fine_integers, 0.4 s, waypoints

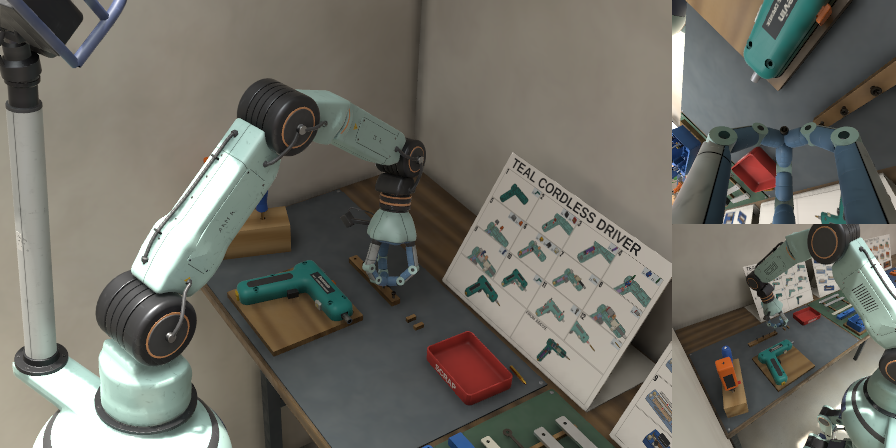R 446 -120 71, -37 -18 -91, 92 -22 -33, 1, tips 0 -8 132, 7 5 133, -7 4 132. Base. Camera -714 -932 1263, 63 50 -59, 63 -78 0
44641,-11999,7133,-22955,-18936,6202,69,0,-835,13236,747,493,13256,-659,405,13176,0,0,0

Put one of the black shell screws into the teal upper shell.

43450,-9888,7240,-17048,-20547,4558,0,0,-723,13150,546,193,13056,-569,329,13076,-1,-1,6
